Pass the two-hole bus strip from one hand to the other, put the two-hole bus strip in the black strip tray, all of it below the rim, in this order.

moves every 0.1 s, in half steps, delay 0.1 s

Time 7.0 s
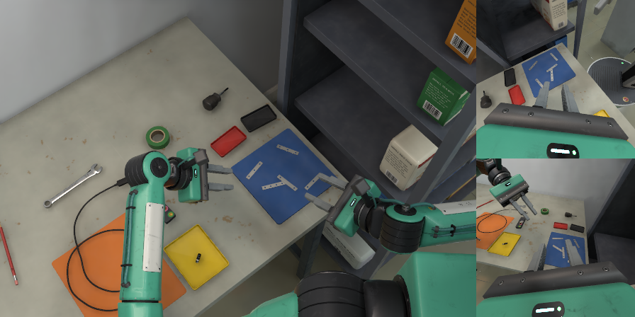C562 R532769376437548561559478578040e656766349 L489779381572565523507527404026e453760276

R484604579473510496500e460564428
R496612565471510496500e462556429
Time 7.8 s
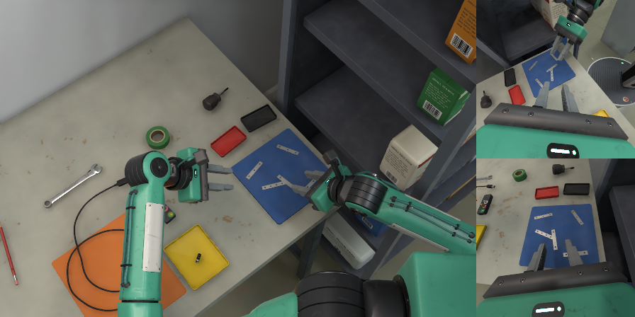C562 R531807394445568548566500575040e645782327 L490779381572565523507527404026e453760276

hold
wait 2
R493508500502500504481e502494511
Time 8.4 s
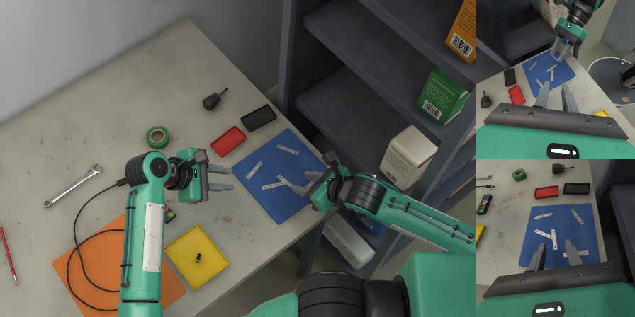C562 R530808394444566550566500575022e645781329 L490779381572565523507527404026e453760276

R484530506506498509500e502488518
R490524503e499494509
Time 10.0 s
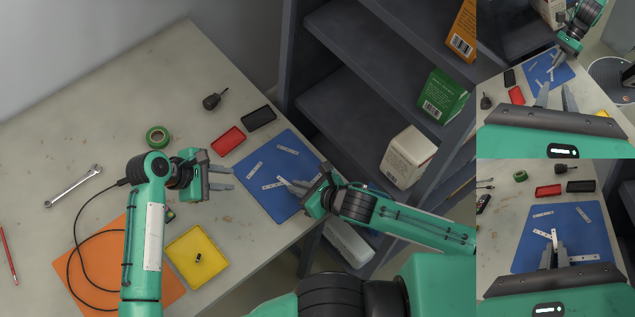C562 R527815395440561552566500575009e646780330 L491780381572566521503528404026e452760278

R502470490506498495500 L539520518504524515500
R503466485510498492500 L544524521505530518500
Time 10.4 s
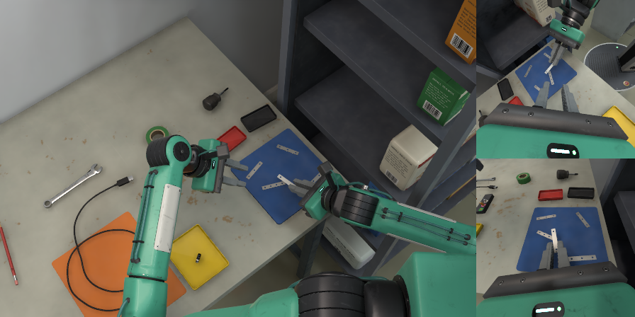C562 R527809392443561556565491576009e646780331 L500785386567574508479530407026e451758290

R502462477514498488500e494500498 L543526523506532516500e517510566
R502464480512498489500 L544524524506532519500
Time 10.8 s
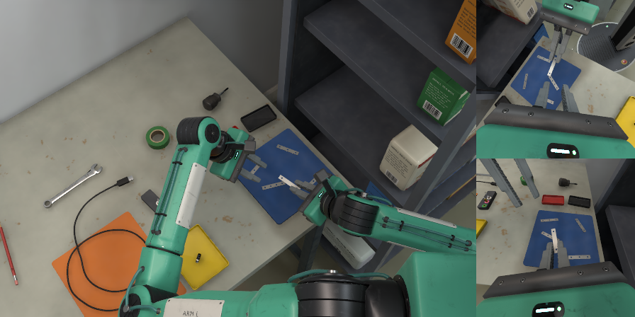C562 R527801388448560561562478575009e645780331 L509792392557582497453529416026e455760304

R501480488507500493500 L533518519504524512500
R501488491 L525514513502518511500
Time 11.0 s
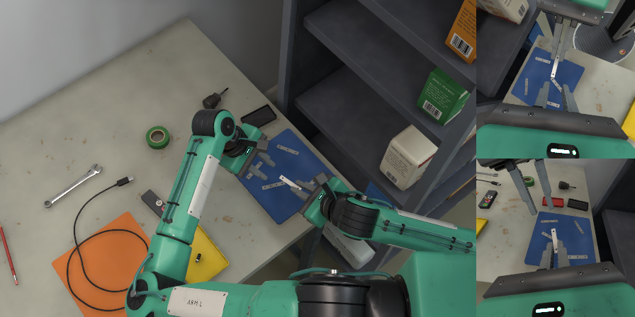C562 R527799387449559562562475574009e645779331 L513794394552585492444527422026e458761310

R502494494 L519510508504512508500
L512504504502508504500
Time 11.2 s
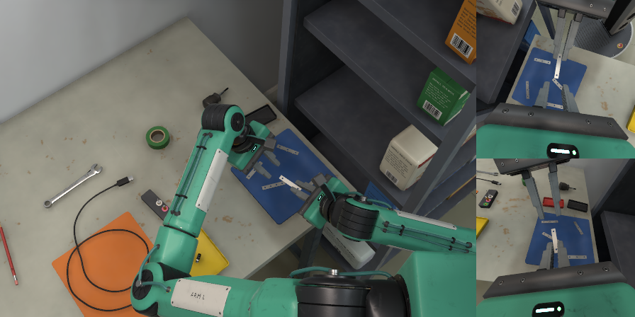C562 R527799387450560563562474574009e645779331 L515795395549587491439527425026e459761313

R501498498
L503498500
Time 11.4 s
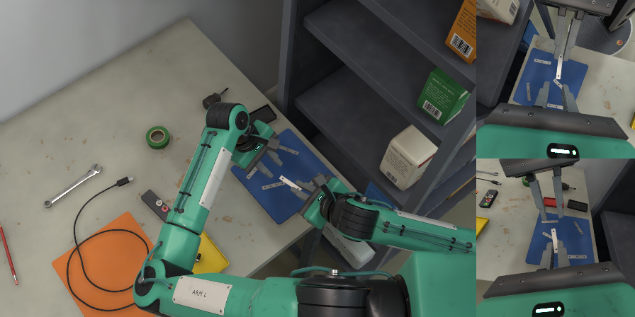C562 R527799386450560562562474574009e645779332 L516796395549587490438526426026e459761313

hold
hold
L512504489500498500500
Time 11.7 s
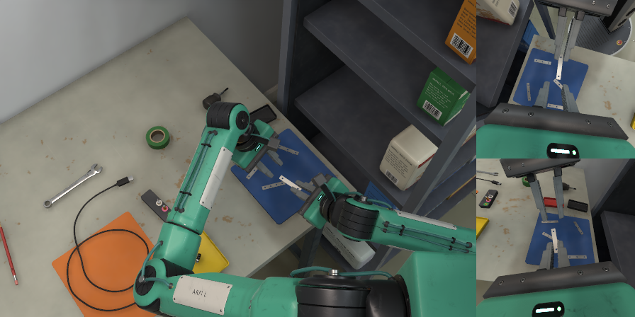C562 R527799387450560562562474574009e645779332 L516796396549587490438526426026e460761314

L524512480500496500500
L529514476500496500500
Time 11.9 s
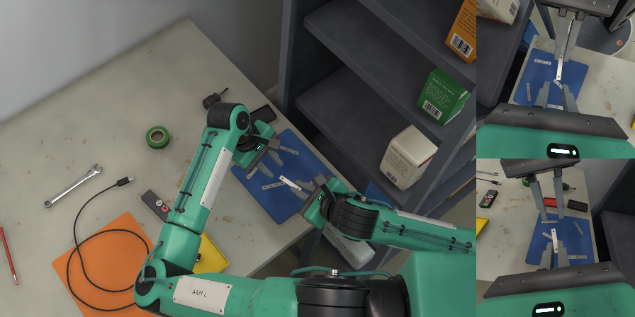C562 R527799387450560562562474574009e645779332 L517797394549587490439526425026e460762312

L525512478500496500500
L520510482
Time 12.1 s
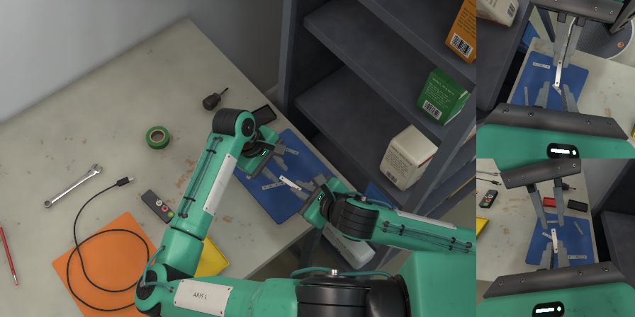C562 R527799387450560562562474574009e645779332 L520798392549587491440526424026e460763310

L515506489498498499500
L509502494
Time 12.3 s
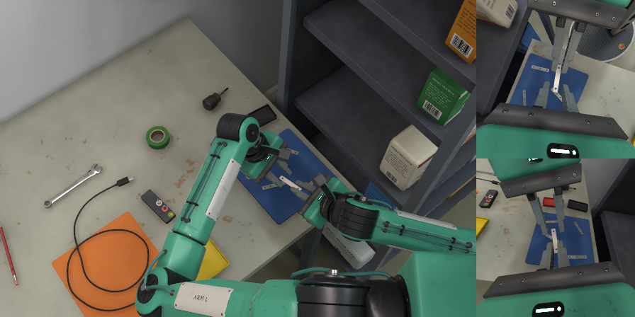C562 R527799387450560562562474574009e645779332 L522800390549587491441526424026e461764309

hold
hold
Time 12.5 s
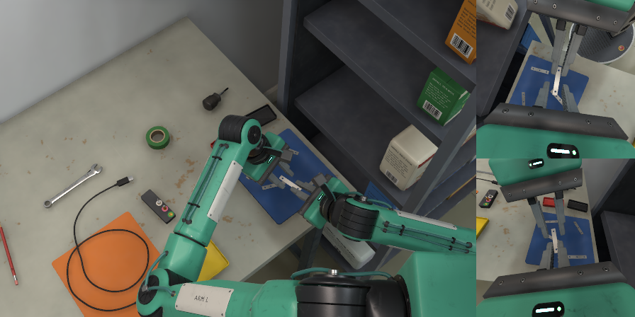C562 R527799387450560562562474574009e645779332 L523800390549586491441526423026e461764309

hold
L501496498500500500474
hold
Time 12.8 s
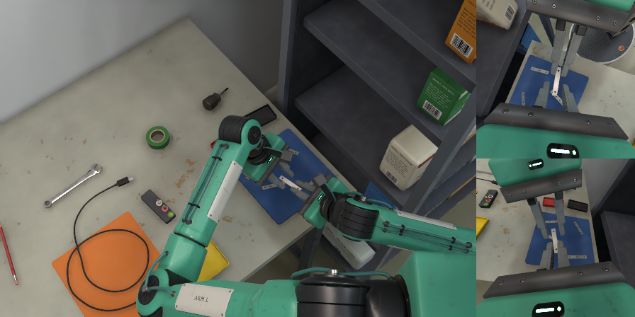C562 R527799387450560562562474574009e645779332 L523800390550586491441526424025e461764309

L501498498
hold
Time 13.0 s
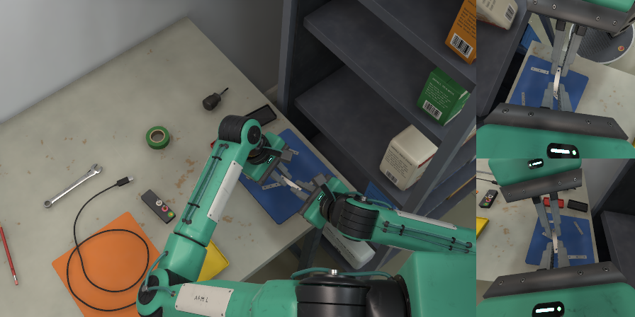C562 R527799387450560562562474574009e645779332 L523800390550586491441526423009e461764309

hold
hold
R502498497502500501527
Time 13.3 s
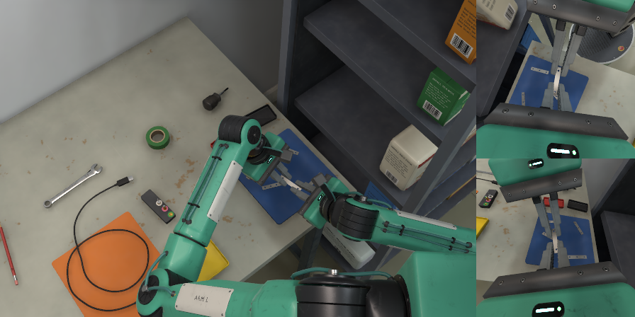C562 R527799387450560562562474574009e645779332 L523800390550586491441526423009e461764309

hold
hold
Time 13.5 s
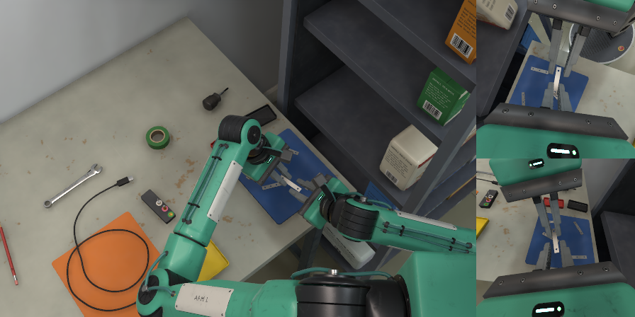C562 R527799386449559563562474574036e645780331 L523800390550586491441526423009e461764309

hold
R506492495 L502498501500498500500
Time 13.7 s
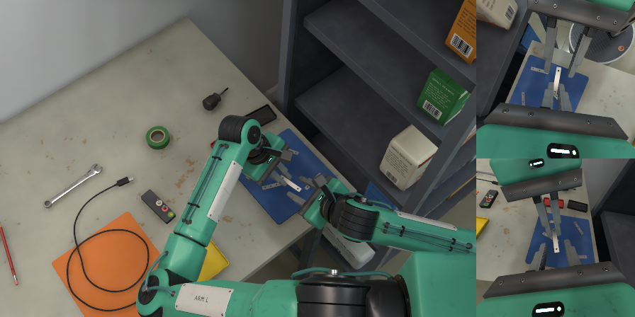C562 R527799386449559563562474574036e645780331 L523800390550586491441526423009e461764309

R514482483 L499498504500496500500
R524472466 L496498512499492502500
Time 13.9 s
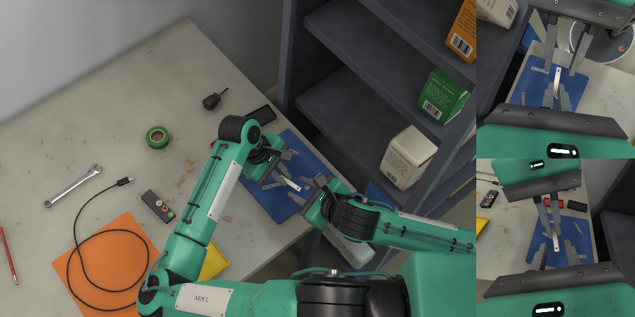C562 R529797385449559563562474574036e646780331 L522800391550586491442526423009e461764309

R532462447 L495500518497486500500
R535460439e524512480 L492502529497480500500
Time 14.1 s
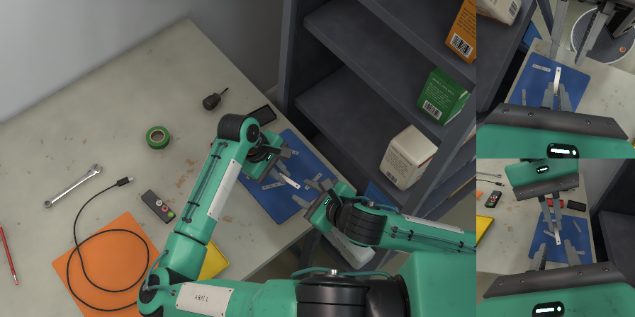C562 R532793380449559563562474574036e649781330 L522800393550586493446525419009e462765310

R531464441e518512478 L486502544494472501500
R526474450 L480504552492466501500
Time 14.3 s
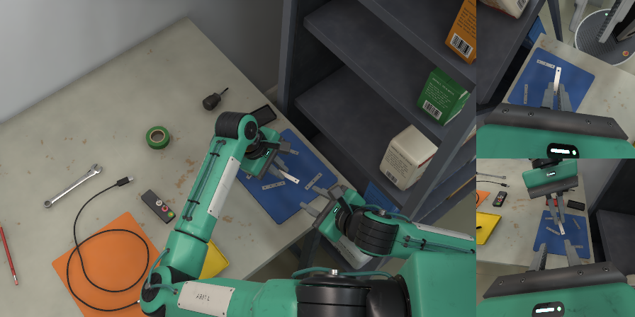C562 R535789373449559563562474574036e652782327 L520801398550586496455523414009e463765312

R518482464 L481506555492464501500
R511488478 L482506553493464503500
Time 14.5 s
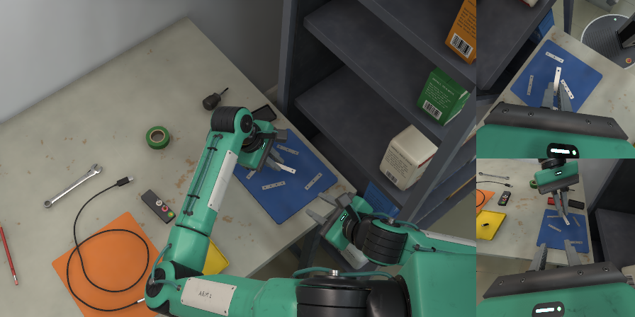C562 R537788369449559563562474574036e653783326 L518802404550586500467519408009e465766315

R505494489 L482504553493464503500
L480504552494464501500
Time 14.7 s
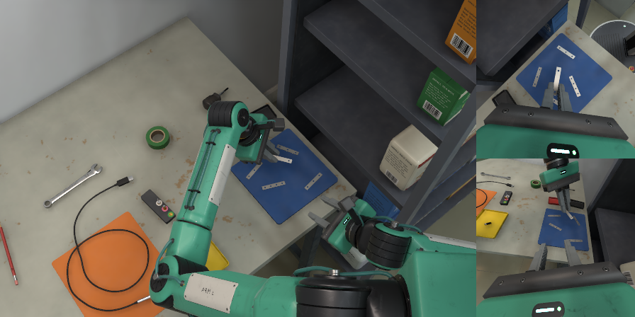C562 R538787368449559563562474574036e654783326 L516803410550587504480516403009e467766318

R501498498 L479502554494466501500
L482504553493466503500
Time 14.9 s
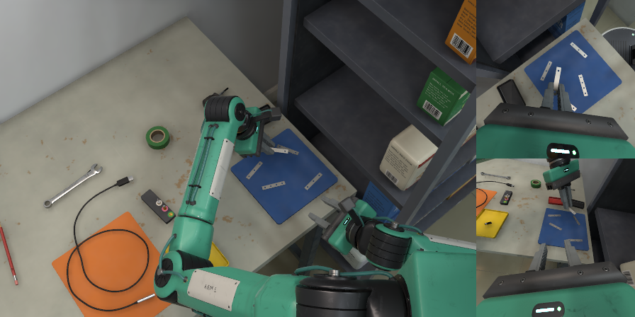C562 R538787368449559563562474574036e654783326 L513803417549587508492513401009e469766321

L482504553493464503500
L480504552493464503500
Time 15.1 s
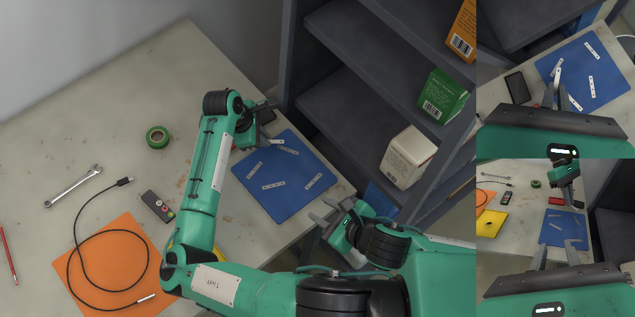C562 R538787368449559563562474574036e653783326 L511804423547588512506510401009e471766325

L480504552492466501500
L479504554493466503500
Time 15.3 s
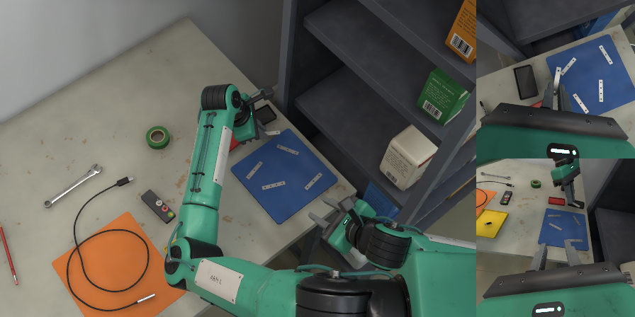C562 R538787368449559563562474574036e653783326 L508805429545588515519507402009e473766329

L479504554493464503500
L481504548494466501500
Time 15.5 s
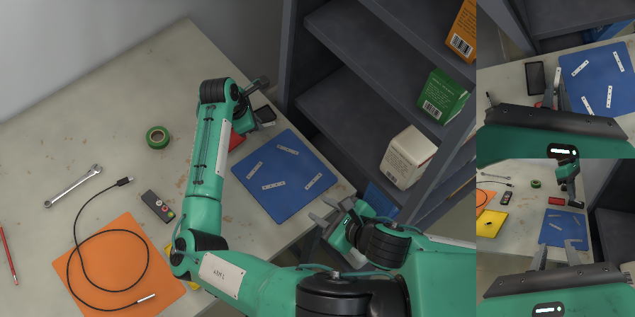C562 R538787368449559563562474574036e653783326 L506806435542589518532504405009e476765333

L483502545494470501500
L487502535496476502500
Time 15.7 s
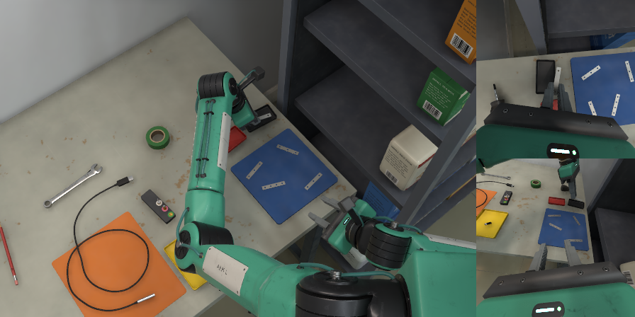C562 R538787368449559563562474574036e653783326 L504806440540590520543502410009e478764336

L490500525496482502500
L495500514499488502500
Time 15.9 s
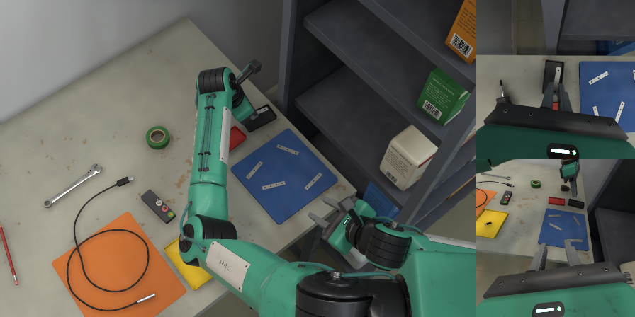C562 R538787368449559563562474574036e653783326 L503807444538590522549500413009e479763338

hold
L501496498500500500500
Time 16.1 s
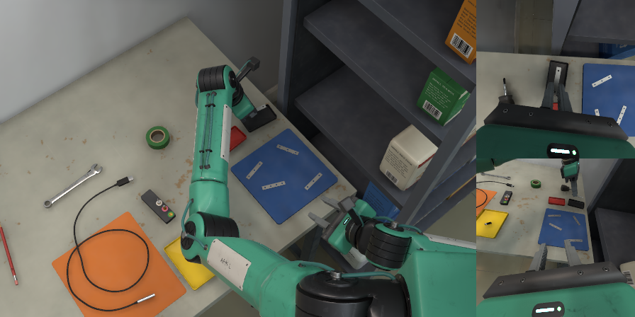C562 R538787368449559563562474574036e653783326 L502807445537590523551501414009e480763339

hold
hold
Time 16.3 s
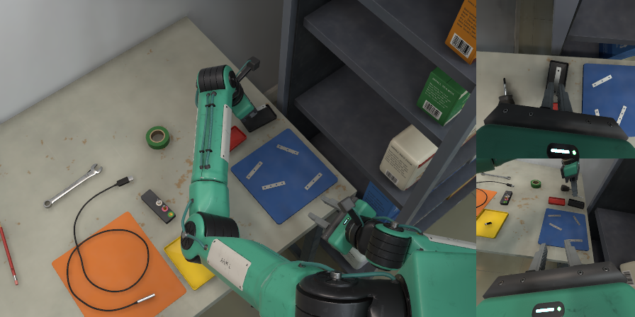C562 R538787368449559563562474574036e653783326 L502807444537590522551500414009e480763339

L507510497
L510524497501502498500
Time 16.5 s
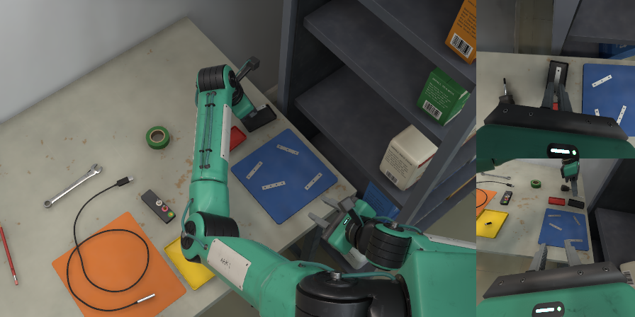C562 R538787368449559563562474574036e653783326 L503808445537590522551500414009e480763339

L510532497
L507532497
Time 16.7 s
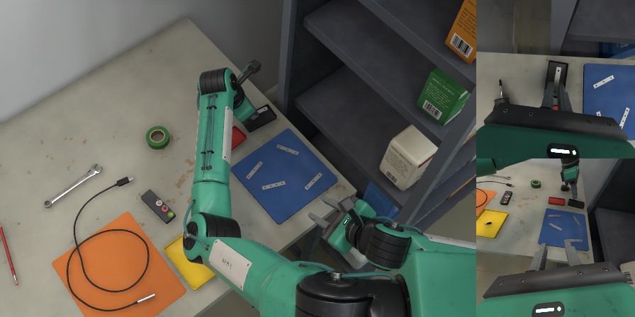C562 R538787368449559563562474574036e653783326 L503812444538590522550500413009e481764339

L506526499
L504518498
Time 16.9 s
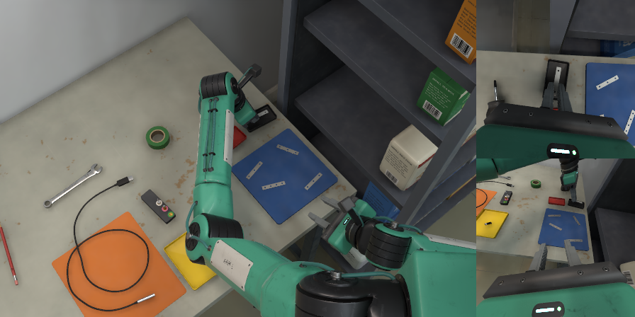C562 R538787368449559563562474574036e653783326 L504815444538590522550500413009e482765339

L502510497
L501506498
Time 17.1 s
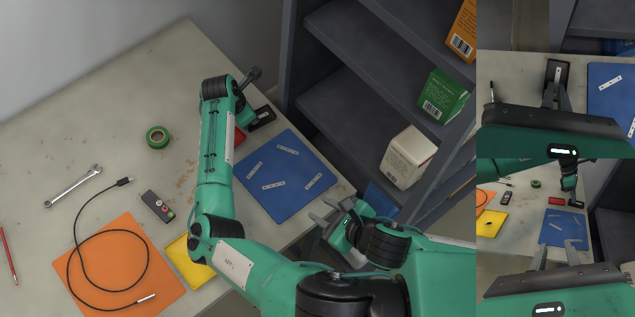C562 R538787368449559563562474574036e653783326 L504817444538590522550500413009e483766339

L501502498
hold
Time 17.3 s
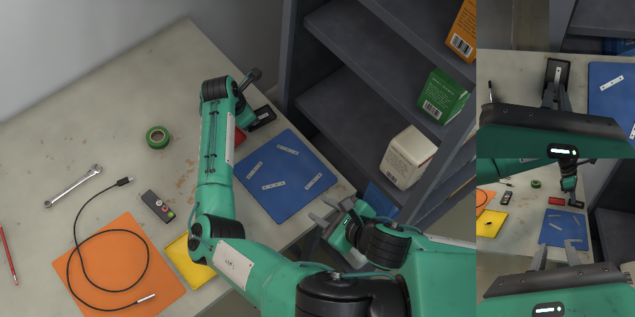C562 R538787368449559563562474574036e653783326 L504817444538590522550500413009e483766339

hold
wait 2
L501498498500500500510
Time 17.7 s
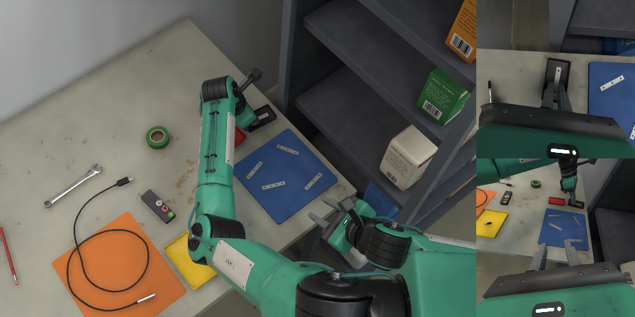C562 R538787368449559563562474574036e653783326 L504817444538590522550500413009e483766339

L501498498500500500506
hold
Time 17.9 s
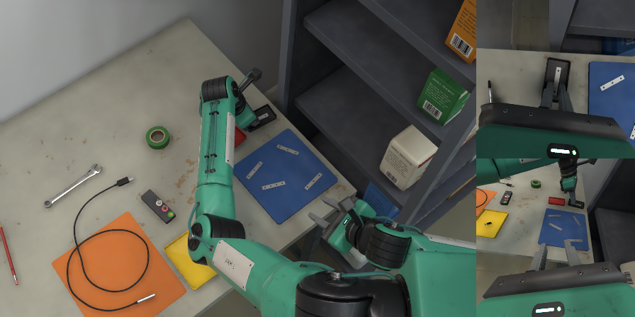C562 R538787368449559563562474574036e653783326 L504817444538590522550500413019e483766339

hold
L501494498
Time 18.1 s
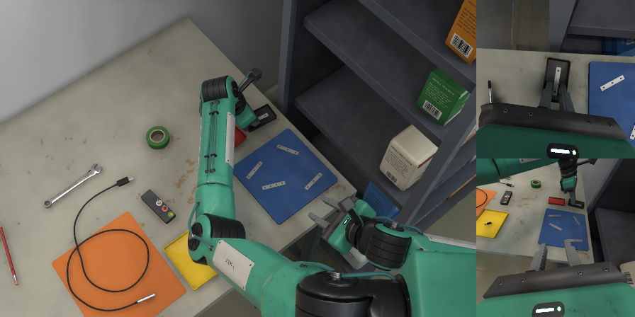C562 R538787368449559563562474574036e653783326 L504817444538590522550500413015e483766339

L500488497
L498478496
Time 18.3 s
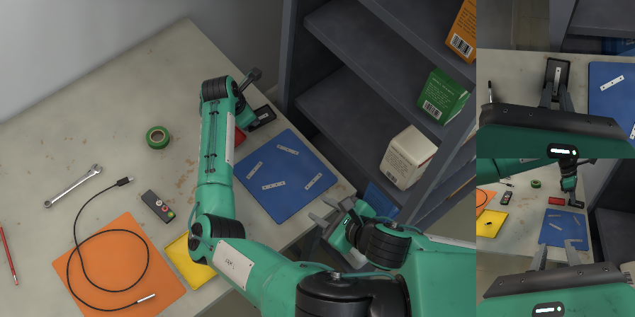C562 R538787368449559563562474574036e653783326 L504816444538590522550500413015e483765339

L496464492
L493452493
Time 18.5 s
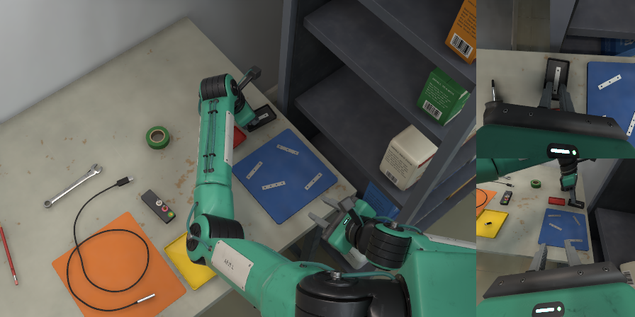C562 R538787368449559563562474574036e653783326 L503813444538590522550500414015e482765338

L490440490
L486430488
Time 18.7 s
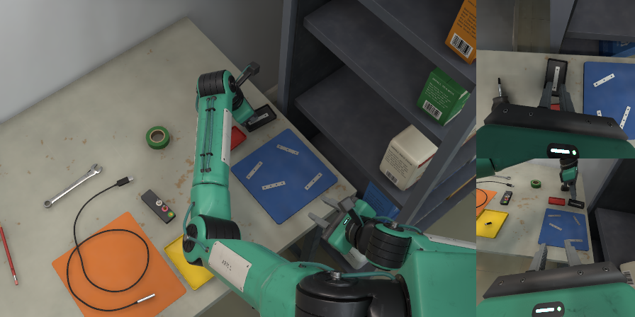C562 R538787368449559563562474574036e653783326 L502807443538590522550500414015e479764338

L486430488
L487440491
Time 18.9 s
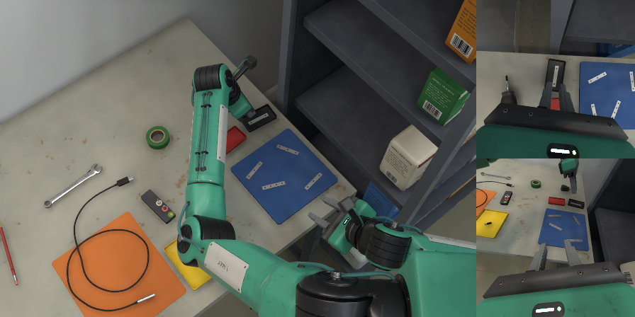C562 R538787368449559563562474574036e653783326 L500799442538590522550500414015e477762337

L490454493
L496468495
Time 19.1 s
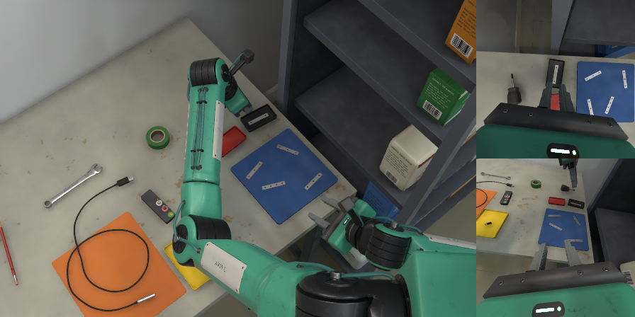C562 R538787368449559563562474574036e653783326 L499794441538590522550500414015e475761337

L500482497
hold
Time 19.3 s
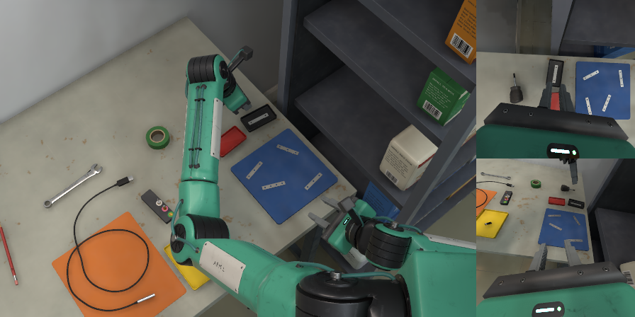C562 R538787368449559563562474574036e653783326 L498792441538590522550500414015e475761337

hold
hold
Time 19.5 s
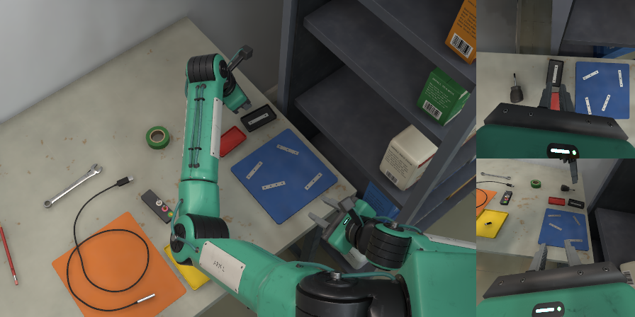C562 R538787368449559563562474574036e653783326 L498792441538590522550500413015e475761337

hold
hold
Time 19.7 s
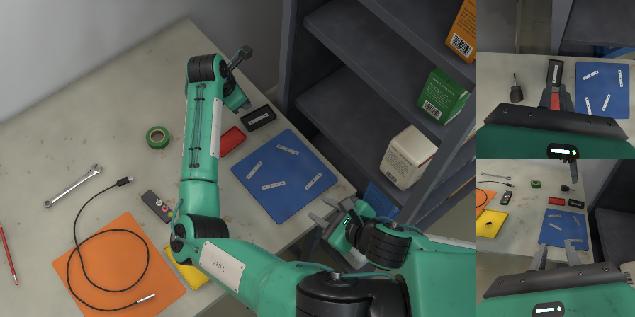C562 R538787368449559563562474574036e653783326 L498792441538590522550500413015e475761337

hold
hold
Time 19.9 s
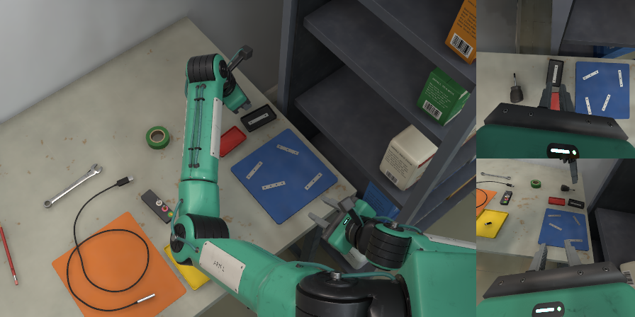C562 R538787368449559563562474574036e653783326 L498792441538590522550500413015e475761337

hold
hold
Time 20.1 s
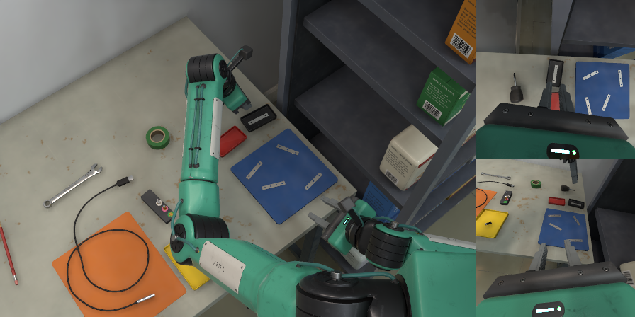C562 R538787368449559563562474574036e653783326 L498792441538590522550500413015e475761337

done
